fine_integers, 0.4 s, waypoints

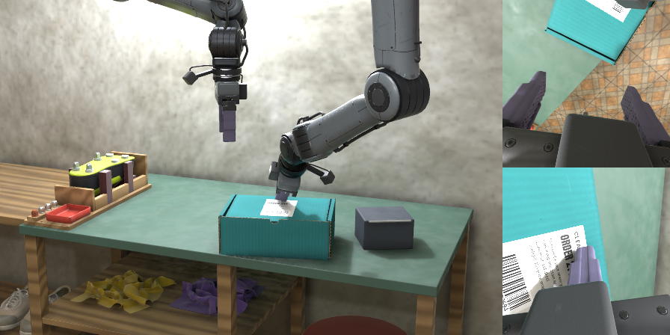R 363 61 112, 54 39 -74, 74 19 64, 0. L 280 168 278, 1 0 -100, -87 -49 -1, 94. Base. Camera -1396 -601 669, 89 38 -25, 39 -92 0
36319,6053,11242,15705,22335,9937,0,28038,16779,27799,-27123,15773,-97,9400,0,0,0

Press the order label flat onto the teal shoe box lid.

32603,5083,11144,15725,22354,9927,33,27978,16746,27814,-27128,15778,-94,9400,2,9,0
